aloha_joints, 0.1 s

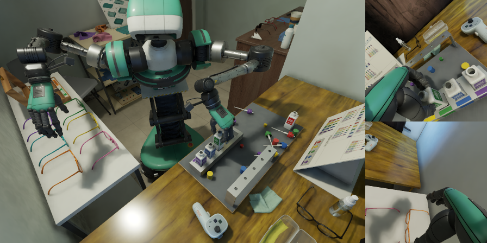R joints 56 119 -20 120 109 -63 19, 444 -398 277, 0 0 -100, 100 0 0, 96, tips 15 -12 123, 21 106 124, 4 106 125, -13 107 122, -28 104 102. L joints 112 47 -91 118 60 -99 99, 532 160 124, -3 1 -100, -85 -53 2, 29, tips 15 -23 124, 23 -66 126, 6 -67 125, -10 -43 56, -22 -42 51. Torso joints 137. Base. Camera 987 -66 706, -70 12 -70, 22 97 -5
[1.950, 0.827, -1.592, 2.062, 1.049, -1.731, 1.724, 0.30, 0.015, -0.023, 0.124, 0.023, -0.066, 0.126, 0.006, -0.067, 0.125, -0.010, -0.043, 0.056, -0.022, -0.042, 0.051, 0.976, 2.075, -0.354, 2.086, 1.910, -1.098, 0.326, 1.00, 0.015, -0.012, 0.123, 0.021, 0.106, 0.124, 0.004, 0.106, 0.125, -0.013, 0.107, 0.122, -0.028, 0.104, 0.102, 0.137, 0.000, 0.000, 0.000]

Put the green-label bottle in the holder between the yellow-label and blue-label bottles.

[1.969, 0.829, -1.633, 2.069, 1.044, -1.706, 1.744, 0.14, 0.016, -0.044, 0.119, 0.022, -0.054, 0.122, 0.006, -0.057, 0.122, -0.010, -0.044, 0.055, -0.022, -0.042, 0.051, 0.982, 2.077, -0.343, 2.080, 1.920, -1.109, 0.322, 1.00, 0.015, -0.012, 0.123, 0.021, 0.106, 0.124, 0.004, 0.106, 0.125, -0.013, 0.107, 0.122, -0.028, 0.104, 0.102, 0.134, 0.000, 0.000, 0.000]
